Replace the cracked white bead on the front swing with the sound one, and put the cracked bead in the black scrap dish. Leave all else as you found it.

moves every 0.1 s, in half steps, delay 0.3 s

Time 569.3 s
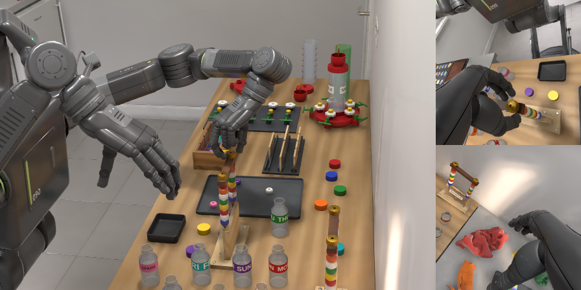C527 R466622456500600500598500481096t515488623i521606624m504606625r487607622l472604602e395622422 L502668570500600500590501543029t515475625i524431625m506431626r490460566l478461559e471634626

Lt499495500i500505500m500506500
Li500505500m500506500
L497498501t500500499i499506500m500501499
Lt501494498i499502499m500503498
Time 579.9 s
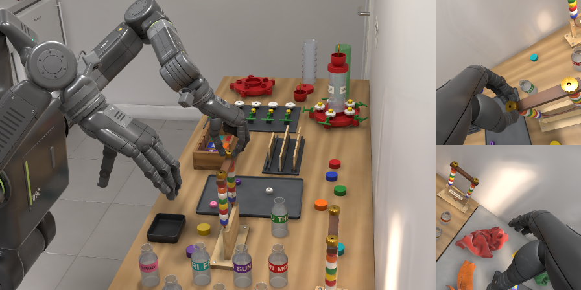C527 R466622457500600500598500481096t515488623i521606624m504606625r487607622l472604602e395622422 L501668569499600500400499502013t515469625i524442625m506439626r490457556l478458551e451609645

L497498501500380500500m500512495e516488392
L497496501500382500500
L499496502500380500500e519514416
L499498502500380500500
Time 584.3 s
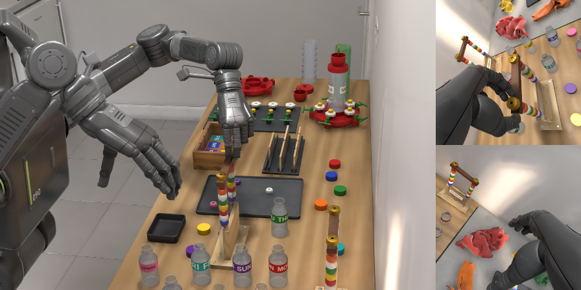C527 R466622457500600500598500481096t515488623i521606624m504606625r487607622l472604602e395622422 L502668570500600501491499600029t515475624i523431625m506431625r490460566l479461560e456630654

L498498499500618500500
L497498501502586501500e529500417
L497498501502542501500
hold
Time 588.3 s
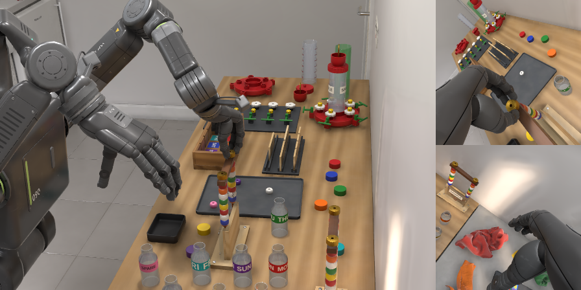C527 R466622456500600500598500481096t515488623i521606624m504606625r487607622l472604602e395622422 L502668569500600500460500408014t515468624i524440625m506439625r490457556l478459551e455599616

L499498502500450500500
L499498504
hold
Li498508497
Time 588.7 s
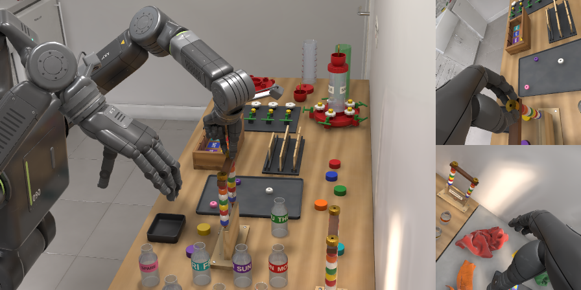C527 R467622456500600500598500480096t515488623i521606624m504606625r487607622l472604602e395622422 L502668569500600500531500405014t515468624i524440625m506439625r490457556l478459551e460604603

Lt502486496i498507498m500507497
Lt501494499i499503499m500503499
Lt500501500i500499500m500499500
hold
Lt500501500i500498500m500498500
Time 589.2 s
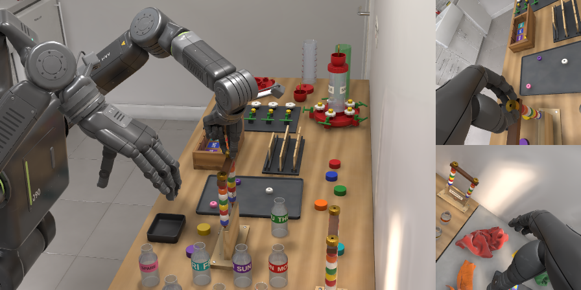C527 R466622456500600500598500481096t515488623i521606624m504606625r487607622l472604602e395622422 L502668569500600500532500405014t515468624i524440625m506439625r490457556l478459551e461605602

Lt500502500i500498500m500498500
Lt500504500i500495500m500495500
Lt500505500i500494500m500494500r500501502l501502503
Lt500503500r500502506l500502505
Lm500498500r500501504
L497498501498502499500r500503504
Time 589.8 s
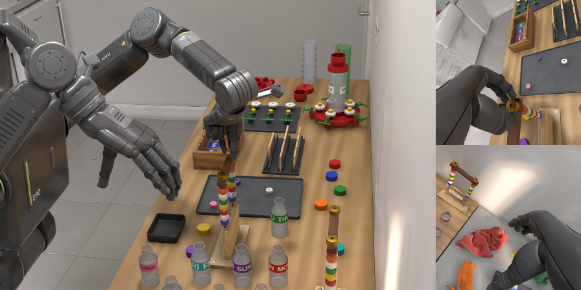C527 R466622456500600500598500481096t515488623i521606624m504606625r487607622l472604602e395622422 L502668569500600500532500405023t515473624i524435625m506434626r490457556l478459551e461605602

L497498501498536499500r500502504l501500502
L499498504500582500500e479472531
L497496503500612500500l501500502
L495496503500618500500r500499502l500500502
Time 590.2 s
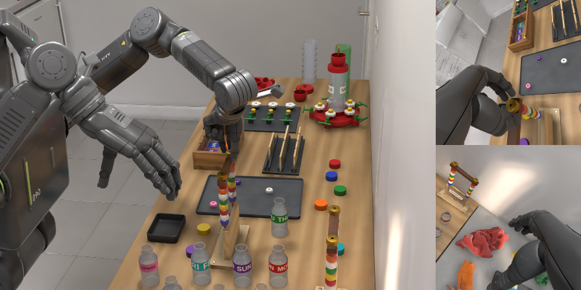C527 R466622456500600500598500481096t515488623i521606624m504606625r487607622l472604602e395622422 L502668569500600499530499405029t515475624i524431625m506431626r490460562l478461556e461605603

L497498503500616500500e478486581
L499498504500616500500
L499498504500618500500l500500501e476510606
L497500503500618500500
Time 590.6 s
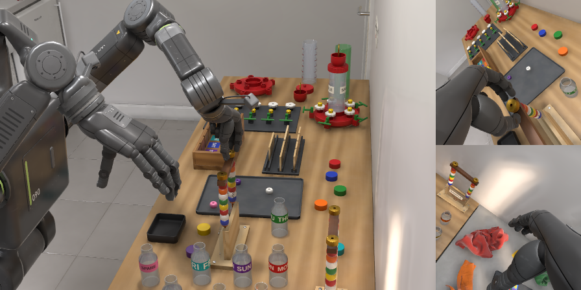C527 R466622456500600500598500481096t515488623i521606624m504606625r487607622l472604602e395622422 L502668569500600500456499410029t515475624i524431625m506431626r490460565l479461559e457600612

L497498503500618500500e479542615
L497498503498616499500
L499498504497612501500e482560595
L501500504499604502500
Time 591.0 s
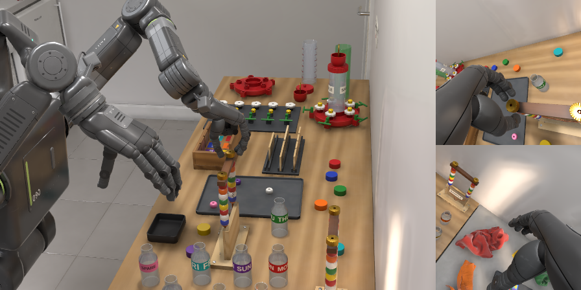C527 R466622456500600500598500481096t515488623i521606624m504606625r487607622l472604602e395622422 L502668569499600500404499473029t515475624i524431625m506431626r490460566l478461560e452602633

L501498503500598500500
L501498503498594499500e507572542
L501498503498596499500e519576525
L501500503500598500500
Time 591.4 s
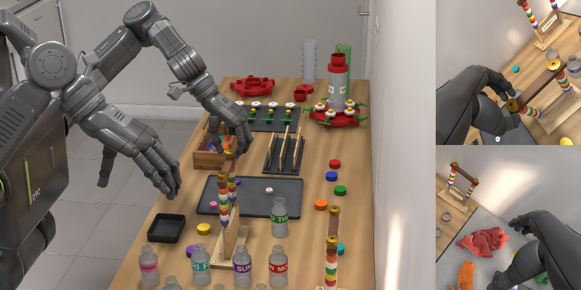C527 R466622457500600500598500481096t515488623i521606624m504606625r487607622l472604602e395622422 L501668569499600501412499548029t515475624i524431625m506431626r490460566l478461560e448613652

L499500502500598500500
L497500501500602500500
L497498501500612500500
L500498500500616500500e556518426
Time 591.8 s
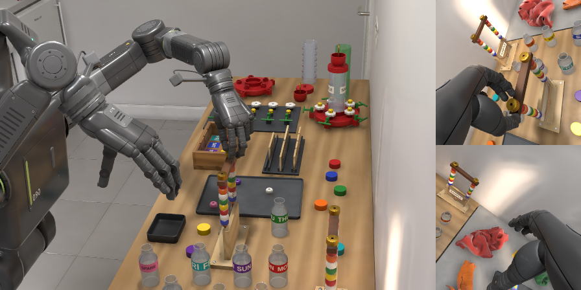C527 R466622457500600500598500481096t515488623i521606624m504606625r487607622l472604602e395622422 L502668570500600501461499592029t515475624i524431625m506431626r490460566l478461560e452627657

L501498498500620500500
L499498497500620500500
L496500499500620500500e545504393
L497498501500594500500
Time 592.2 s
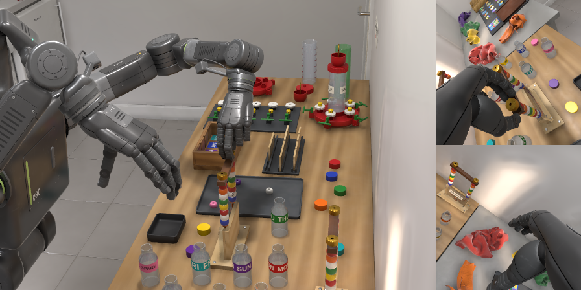C527 R467622457500600500598500481096t515488623i521606624m504606625r487607622l472604602e395622422 L502668570500600501526499596029t515475624i524431625m506431626r490460566l478461560e461634648

L497498501503550499500
hold
hold
hold
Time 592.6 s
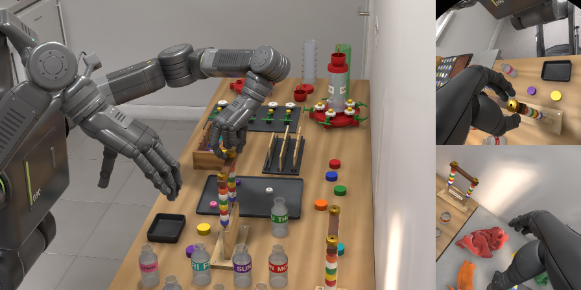C527 R467622456500600500598500480096t515488623i521606624m504606625r487607622l472604602e395622422 L502668569500600499587501549029t515475624i524431625m506431626r490460566l478461560e471635629

L499498502t500497500i500503500m500503500
L499498502t500495500i500505500m500506500
Lt500495500i500505500
L499498504t500495500i500505500m500506500
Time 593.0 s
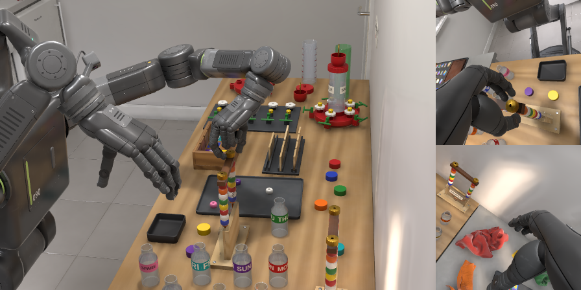C527 R466622457500600500598500481096t515488623i521606624m504606625r487607622l472604602e395622422 L502668570500600500590500544029t515475624i524431625m506431626r490460566l478461560e471635627

Lt500496500i500505500m500506500
Lt500495500i500505500m500501500
Lt500500499i499506500m500500499
Lt501493498i499503499m500505498l501500499
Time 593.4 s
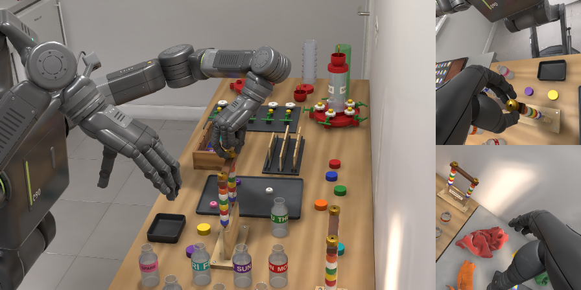C527 R466622456500600500598500481096t515488623i521606624m504606625r487607622l472604602e395622422 L502668570500600500590499544017t515469625i524437626m506437626r490460566l478461560e471635627

Lt501487496i498505498m500509497r500500497l501500497
Lt501485496
L497498501500494500500i499505498r500500497l501500497
L497498503500454500500r500500497l501500498
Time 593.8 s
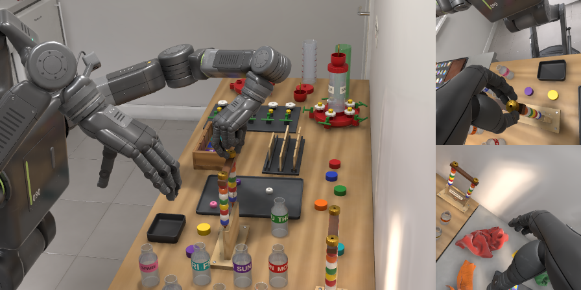C527 R466622456500600500598500481096t515488623i521606624m504606625r487607622l472604602e395622422 L502668570500600500590499544016t515470625i524440626m506438626r490460566l479461560e471635627

L497498503500410500500m499507497r500500497l500500498e471496581
L498498506498386499500t502486496r500500497l500500498
L497498503498382499500t502484495i499506498m499508497r500500497l500500498
L497498503498378499500t503482494i499507497m500509496l500499498e443484591
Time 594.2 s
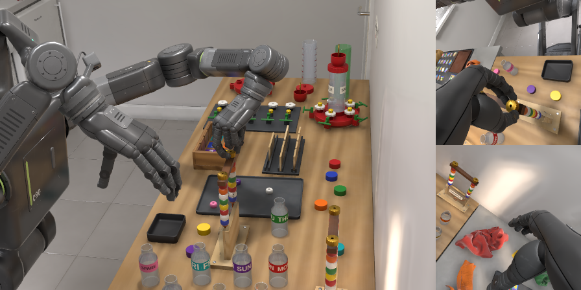C527 R467622456500600500598500481096t515488623i521606624m504606625r487607622l472604602e395622422 L502668569500600501579499561014t514469624i524440625m507439626r490460562l479461556e470635629

L497496501498380499500i499508497r500499498l500499498
L497496501499390497500m500510496e447462554
L496496499499396497500t502482494r499499499l500499499
L496496499498400499500e463448517
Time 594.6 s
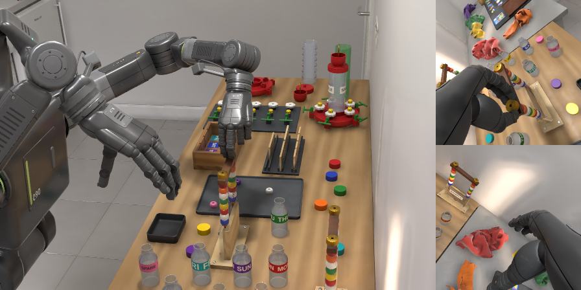C527 R466622457500600500598500480096t515488623i521606624m504606625r487607622l472604602e395622422 L502668570500600501509499600014t515468624i524440625m506439626r491460558l479460553e460633649

L496496499498404499500r499499499l500499499
L498496499500404500500
L498496499500402500500
L498496499500400500500r500498499e502436448
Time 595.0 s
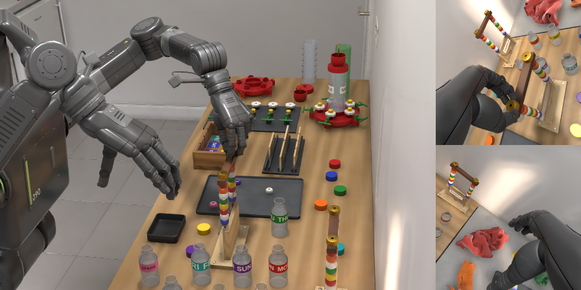C527 R466622457500600500598500481096t515488623i521606624m504606625r487607622l472604602e395622422 L502668570499600501441499580013t515468624i525440625m507439626r490459557l478459552e451625657

L498496499500394500500
L498496499500388500500
L499496497500384500500e521442391
L498496499501380498500
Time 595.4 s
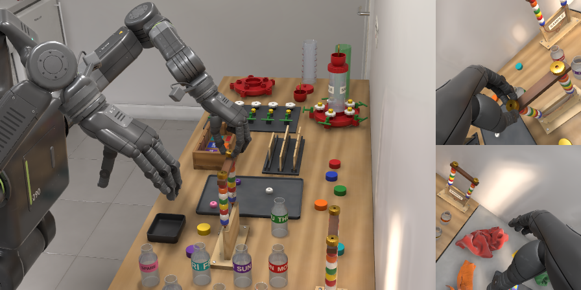C527 R467622457500600500598500480096t515488623i521606624m504606625r487607622l472604602e395622422 L502668570499600500406499533013t515468624i525440625m507439626r490458556l478458551e449614652

L498496499501380498500e521466383
L498498499500380500500
L499498502499380502500e516490392
L499498502500380500500
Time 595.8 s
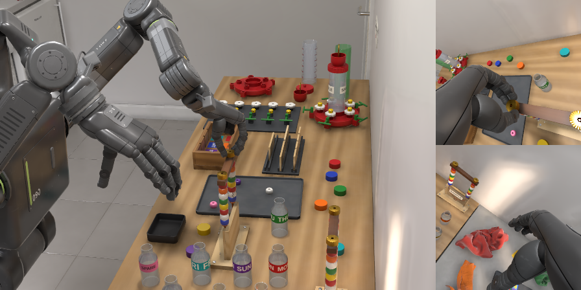C527 R466622456500600500598500481096t515488623i521606624m504606625r487607622l472604602e395622422 L502668569500600500416500446013t515468624i525440625m507439626r490457556l478458551e453602632

L499496502500380500500
L499498502500386500500e524528440
L499498504500416500500
L499498504500460500500
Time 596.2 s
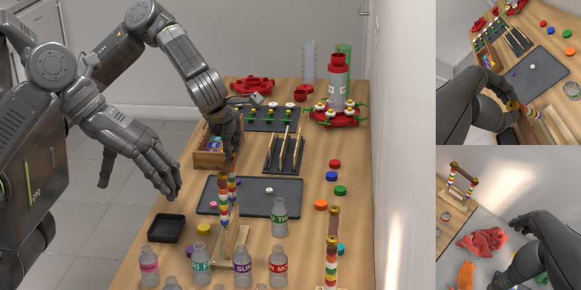C527 R466622456500600500598500480096t515488623i521606624m504606625r487607622l472604602e395622422 L502668569500600500484500401013t515468624i525440625m507439626r490457556l478458551e457600611

L497498503500490500500t502483495i498507498
Lt501487496i498505498m499507497
hold
Lt501492498i499504499m500505498
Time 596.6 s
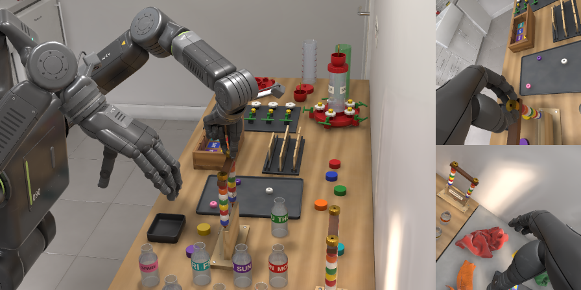C527 R467622456500600500598500481096t515488623i521606624m504606625r487607622l472604602e395622422 L502668569500600500532500405013t515468624i524440625m507439626r490457556l478458551e461604602

Lt500498500i500501500m500501500
Lt500501500i501500500m501499500
Lt500501500i500499500m500499500
Lt500501500i500498500m500498500
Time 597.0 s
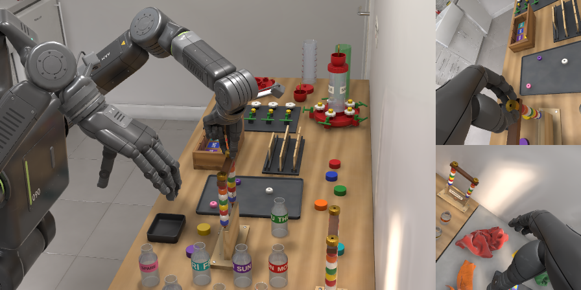C527 R466622456500600500598500481096t515488623i521606624m504606625r487607622l472604602e395622422 L502668569500600500532500405014t515468624i524439625m506439626r490457556l478458551e461604602

Lt500502500i500497500m500497500
Lt500506500i500494500m500492500r500501502l500501501
Lt500505500i500494500m500494500r500500504l501503503
Lm500497499r500501505l501502505
Lr500503505
Lr500503504l500500502
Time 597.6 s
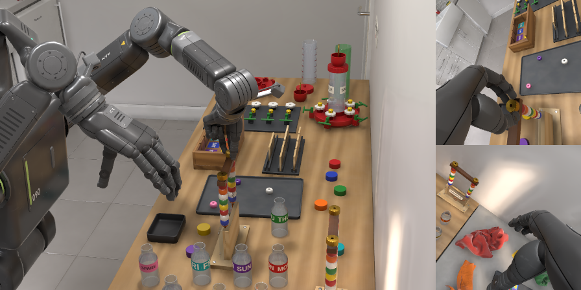C527 R466622456500600500598500481096t515488623i521606624m504606625r487607622l472604602e395622422 L502668569500600500532500405023t515473625i524435625m507434626r490457556l478459551e461604602

Lr500502503l500500502
L499498504500514500500r500500502
L499498504498556499500r500500502l500500502
L497498503498596499500e478472541
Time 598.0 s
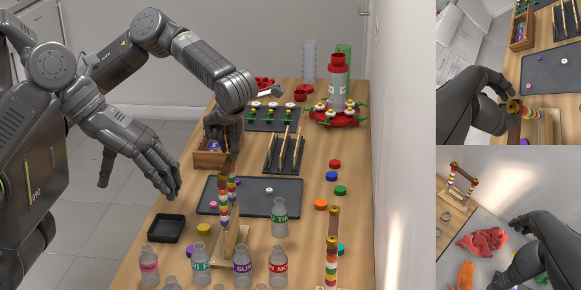C527 R466622456500600500598500481096t515488623i521606624m504606625r487607622l472604602e395622422 L502668569500600500532500405030t515476625i524431625m507431625r490460563l479461556e461604602

L495496503500614500500t500499500r500499501l501500502
L497496503500618500500
L499498504500616500500e478490587
L499500504500616500500
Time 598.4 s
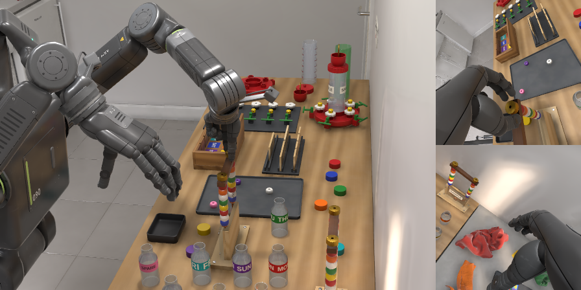C527 R467622456500600500598500481096t515488623i521606624m504606625r487607622l472604602e395622422 L502668569500600499508499400030t515476625i524431625m507431625r490460565l478461558e459602607

L497498503500618500500e477514608
L497498501500620500500
L497498503500618500500e478548613
L497500503500616500500
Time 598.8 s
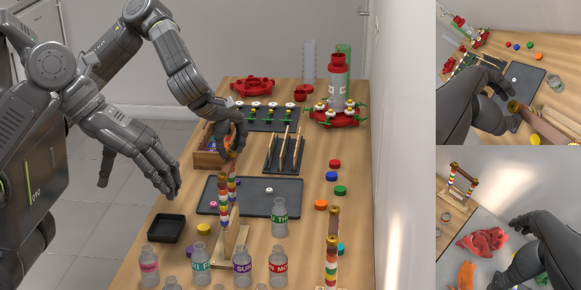C527 R466622456500600500598500481096t515488623i521606624m504606625r487607622l472604602e395622422 L502668569499600500425499434029t515475625i524431625m507431625r490459566l479461559e454599624

L499498504498606499500
L501498504497602501500e488560570
L501498504499598502500
L501498503500596500500e515574532
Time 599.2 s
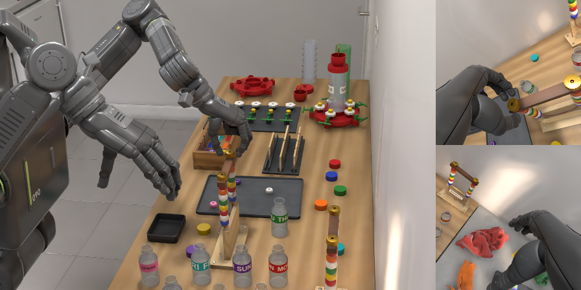C527 R466622456500600500598500480096t515488623i521606624m504606625r487607622l472604602e395622422 L501668569499600501400499502029t515475625i524431625m507431625r490459566l479461559e450608646

L499500502500596500500
L501500503499596502500
L499498502499600502500
L500500500500606500500
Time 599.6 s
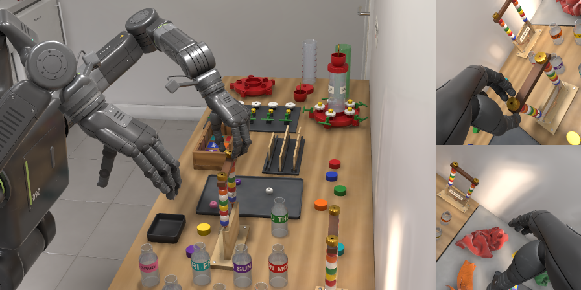C527 R466622457500600500598500481096t515488623i521606624m504606625r487607622l472604602e395622422 L501667570500600501425499567029t515475625i524431625m507431625r490459566l479461559e449621657

L498500499498614499500
L498498499498620499500e558518420
L498498499500620500500
L498498499501620498500e552498393
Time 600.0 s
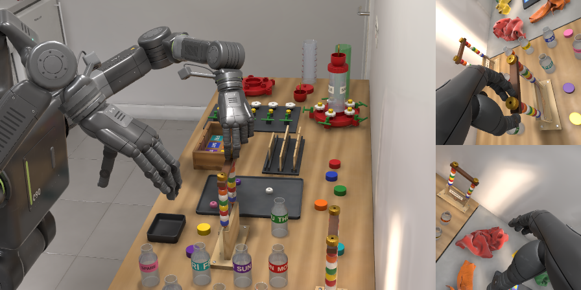C527 R467622457500600500598500480096t515488623i521606624m504606625r487607622l472604602e395622422 L502668570499600501494499600029t515475625i524431625m507431625r490459566l479461559e457632653

L498500499501614498500
L498498499500578500500
L499498502502534501500
hold
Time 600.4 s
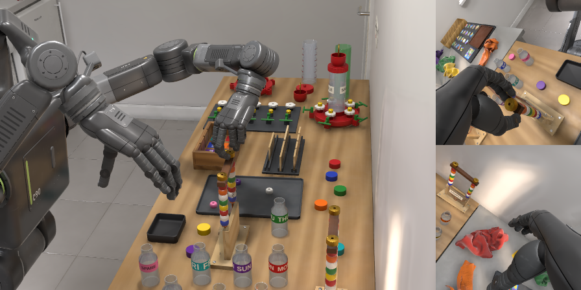C527 R467622457500600500598500481096t515488623i521606624m504606625r487607622l472604602e395622422 L502668570500600500570500572029t515475625i524431625m507431625r490459566l479461559e468635636

hold
hold
Lt500494500i499505500m500505500
L497498501
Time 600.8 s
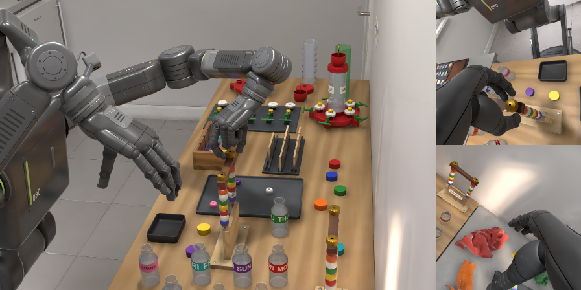C527 R466622456500600500598500481096t515488623i521606624m504606625r487607622l472604602e395622422 L502668569500600500590501543029t515475625i524431625m507431625r490459566l479461559e471635627

Lt500494500i500505500m500505500
Lt500494500i500505500m500505500
Lt500499500i500505500m499500500
Li500506500
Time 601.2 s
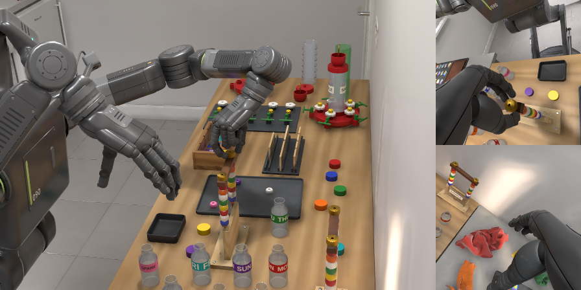C527 R466622456500600500598500480096t515488623i521606624m504606625r487607622l472604602e395622422 L502668569500600500590500544021t515471625i524435625m507435625r490459566l479461559e471635626

Lt500500499i500506500
Lt500493498i500501499m500502499
Lt501488497i499502498m500505499r500500498l500500498
Li499502498r500500497
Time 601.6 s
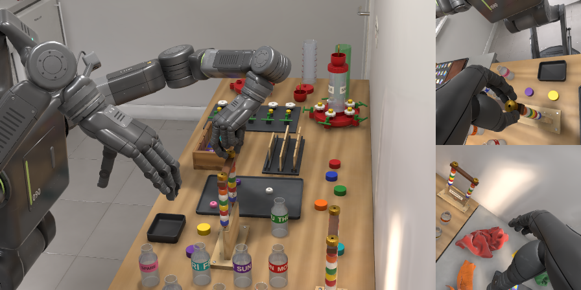C527 R466622456500600500598500481096t515488623i521606624m504606625r487607622l472604602e395622422 L502668570500600500590500544017t515470625i524440626m506436625r490459566l479461559e471635627

L497498501501480498500t501489497i499505498m500505498l501500497
L497498501501436498500t501488496i499506498m500507497r500500497e481494557
L497498503501398498500t501487496r500500497l501499497
L498498506500382500500i499506498
